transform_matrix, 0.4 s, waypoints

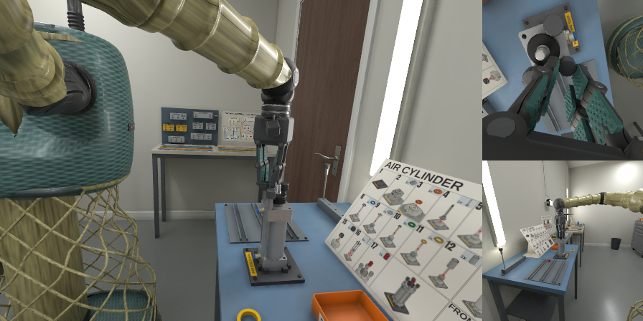R 625 -365 219, 0 0 -100, -82 58 0, 20. Base. Camera 471 -862 376, 16 96 -22, 99 -15 6
matrix: -0.579 -0.815 -0.003 0.625 -0.815 0.579 0.001 -0.365 0.001 0.003 -1.000 0.219; gripper: 0.020
base: 0.000 0.000 0.000

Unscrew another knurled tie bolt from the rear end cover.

matrix: -0.163 -0.987 -0.004 0.617 -0.987 0.163 0.000 -0.362 0.000 0.004 -1.000 0.220; gripper: 0.012
